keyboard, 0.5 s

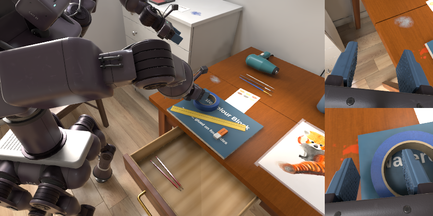R 168 595 744, 64 58 51, 62 0 -79, 60. L 74 454 994, 79 60 7, 9 -1 -100, 56. Camera 752, 0 68 73, 100 0 0

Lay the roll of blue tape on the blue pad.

R> a38 r46 s77 e3
